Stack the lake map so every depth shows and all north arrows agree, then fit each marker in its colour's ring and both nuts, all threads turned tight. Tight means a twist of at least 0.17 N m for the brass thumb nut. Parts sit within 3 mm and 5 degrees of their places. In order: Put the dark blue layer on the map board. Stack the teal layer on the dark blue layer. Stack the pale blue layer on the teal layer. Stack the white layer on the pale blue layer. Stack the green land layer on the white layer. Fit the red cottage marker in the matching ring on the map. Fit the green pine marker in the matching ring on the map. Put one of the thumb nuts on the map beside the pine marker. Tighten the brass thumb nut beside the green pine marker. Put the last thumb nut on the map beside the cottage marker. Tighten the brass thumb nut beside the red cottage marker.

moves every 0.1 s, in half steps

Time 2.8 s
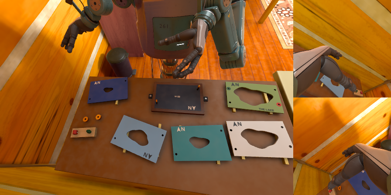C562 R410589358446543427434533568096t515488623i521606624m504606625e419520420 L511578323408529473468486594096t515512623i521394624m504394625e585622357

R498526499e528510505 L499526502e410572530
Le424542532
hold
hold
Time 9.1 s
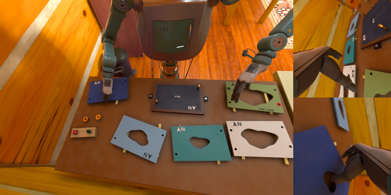C562 R419675346454589493508496400046t515505624i515588626m506544575e421644442 L596647325506589454578524557096t515512623i521394624m504394625e658576405

R500518500
R500508500
hold
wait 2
Rt500507501i500496500
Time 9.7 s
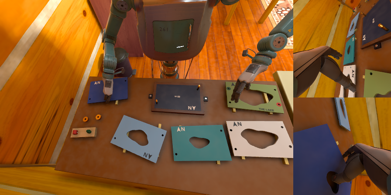C562 R419676346454589493508496400046t515505624i515588626m506544575e421645442 L596647325506589454578524557096t515512623i521394624m504394625e658576405

hold
Ri500496500
Rt500498500i500500499
Rt500506500i500492500m500500498
R500498500t501515498i501484499m500500497
R500494500t502522497i502479498m500500497
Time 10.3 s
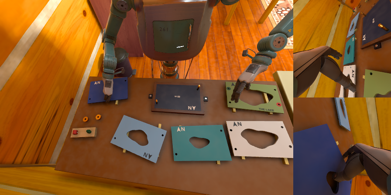C562 R419676346454589493508496400039t515510625i515584625m506544574e421645442 L596647325506589454578524557096t515512623i521394624m504394625e658576405

R500488500m500500497
R500476500t501522497i502478497m500500497
R501464498m500500497
R501452498m500500497
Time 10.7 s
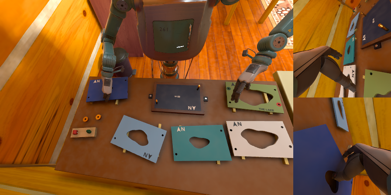C562 R419672346454589493508496400037t516512625i516583625m506544569e420644441 L596647325506589454578524557096t515512623i521394624m504394625e658576405

R500450500
R500460500m500500497
R500474500
R500486500m500500497
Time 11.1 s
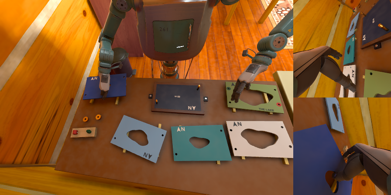C562 R419664346454589493508496400037t516512625i516583625m506544566e418642439 L596647325506589454578524557096t515512623i521394624m504394625e658576405

hold
hold
Rt500522496m500501498
hold
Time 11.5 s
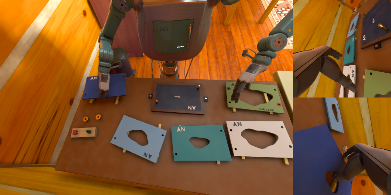C562 R419663346454589493508496400037t516512625i516583625m506544564e417642438 L596647325506589454578524557096t515512623i521394624m504394625e658576405

R505498497501496498500
R512494493501490498500
R521486489502480501500
R531482483502470501500
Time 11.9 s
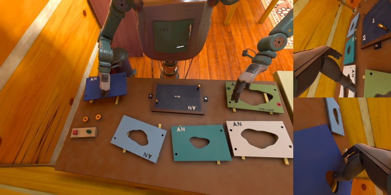C562 R422662344455589490515496401037t516512624i516583625m506545562e416641437 L596647325506589454578524557096t515512623i521394624m504394625e658576405

R540478479500460500500
R549476478500454500500
R556476484502450501500
R558480492502448501500
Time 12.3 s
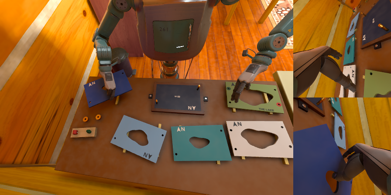C562 R432657339460589476546497411037t516512624i516583625m506545562e410636433 L596647325506589454578524557096t515512623i521394624m504394625e658576405

R564488502502448499500
R565492511502448499500
R568494516502448499500
R570494518500450500500
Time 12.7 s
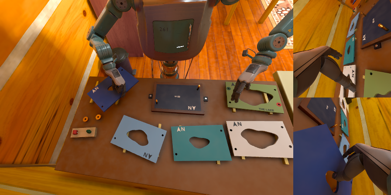C562 R446655341472589465576498435037t516512624i516583625m506545562e405631431 L596647325506589454578524557096t515512623i521394624m504394625e658576405

R570494518500450500500
R568496518502448499500
R568496518502448499500e502500469
R568498518502450501500
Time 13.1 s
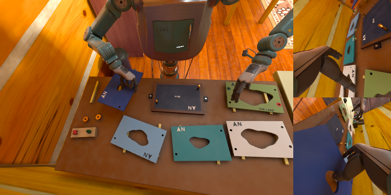C562 R461654344487589457594498467037t516512624i516583625m506545562e404629426 L596647325506589454578524557096t515512623i521394624m504394625e658576405

R568498516502450501500
R567498513502448499500
R565498513501448498500
R563500510500450500500
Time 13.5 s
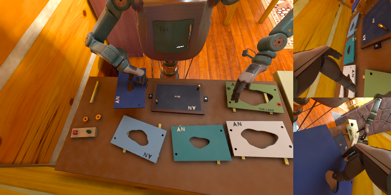C562 R477654347504590456600498505037t516512624i516583625m506545562e407631416 L596647325506589454578524557096t515512623i521394624m504394625e658576405

R564500508500450500500
R564502508502448501500
R562502508502448501500
R561502505500450500500
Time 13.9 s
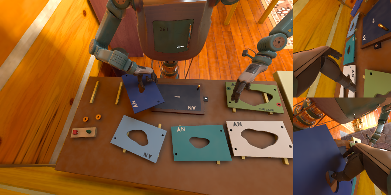C562 R489654349518590460593498537037t516512624i516583625m506545562e415634403 L596647325506589454578524557096t515512623i521394624m504394625e658576405

R563502506500450500500
R563502506502450501500
R563502506502450501500
R563502506500448500500
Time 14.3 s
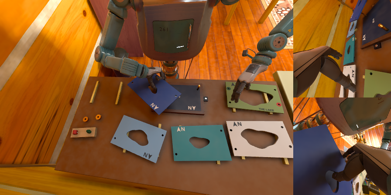C562 R504655350532590472570498572037t516512624i516583625m506545562e427635390 L596647325506589454578524557096t515512623i521394624m504394625e658576405

R563504504500448500500
R563508504500450500500
R563514504500452500500
R563520504500452500500
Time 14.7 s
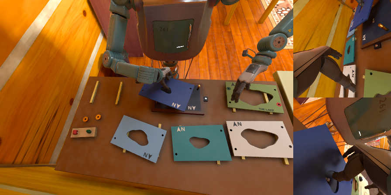C562 R518657352541590486538497592037t516512624i516583625m506545562e442633378 L596647325506589454578524557096t515512623i521394624m504394625e658576405

R555522502500458500500e561476458
R543522501500466500500e543470462
R529516499498476499500e529474475
R518510501499486498500e519482484
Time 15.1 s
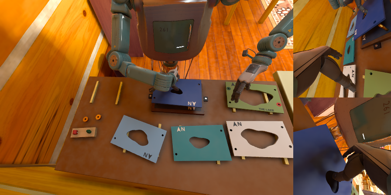C562 R528661353543590497513497599037t516512624i516583625m506545562e453628370 L596647325506589454578524557096t515512623i521394624m504394625e658576405

hold
hold
hold
R501504498499500502500
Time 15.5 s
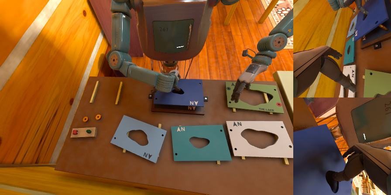C562 R529662353544590498510497599037t516512624i516583625m506545562e453627370 L596647325506589454578524557096t515512623i521394624m504394625e658576405

R499510496
R499508496
R499506498498500501500
R500504500
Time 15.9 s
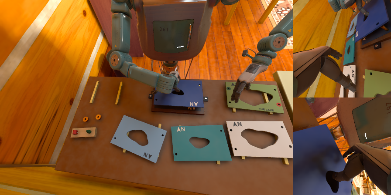C562 R529664352543590498510497599037t516512624i516583625m506545562e454627370 L596647325506589454578524557096t515512623i521394624m504394625e658576405

R502502501
R501502502
R499504502
hold
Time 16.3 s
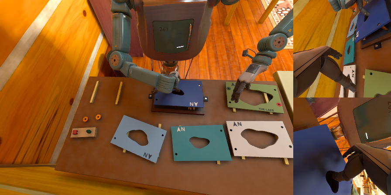C562 R529665352543590498510498599037t516512624i516583625m506545562e454627370 L596647325506589454578524557096t515512623i521394624m504394625e658576405

R498502499
hold
hold
hold
